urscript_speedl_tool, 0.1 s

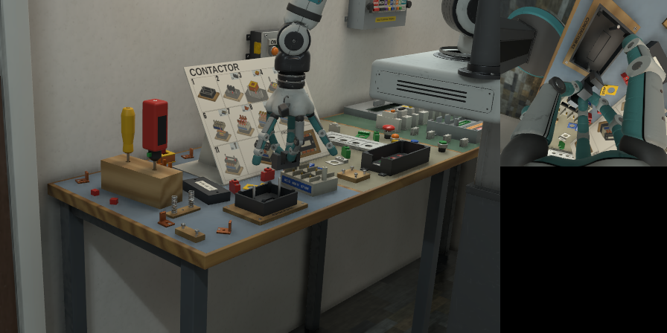R 101 431 1466, 1 100 0, -42 1 91, 14, tips 0 -17 147, 89 -29 145, 7 12 146, -9 10 146, -99 -32 140. Base. Camera 548, 1 30 95, 100 -4 0

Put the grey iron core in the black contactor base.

speedl(in_tool([0.190, -0.083, 0.052, -0.01, 0.03, -0.51]), a=5)
rq_move(255)
set_thumb([0.000, 0.000, 0.000])
set_index([0.000, 0.000, 0.000])
set_middle([0.000, 0.000, 0.000])
set_ring([0.000, 0.000, 0.000])
set_little([0.000, 0.000, 0.000])
set_base([0.000, 0.000, 0.00])
